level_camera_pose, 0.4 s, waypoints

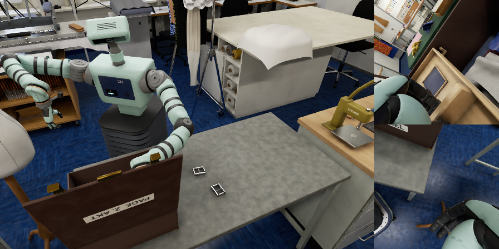R -643 693 952, 11 79 61, -14 62 -77, 34, tips 12 16 104, 18 63 105, 3 63 105. L -249 782 505, 3 99 -15, 90 3 43, 6, tips 12 -28 104, 17 -46 105, 4 -47 104. Base. Camera 935, -1 61 80, 100 2 0
R339673488511579561486562423034t500500500i500500500m500500500 L438696376503599485590503543006t500500500i500500500m500500500 B500500500

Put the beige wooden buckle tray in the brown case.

L438697376502599486590504543000t506465480i498524486m500512493
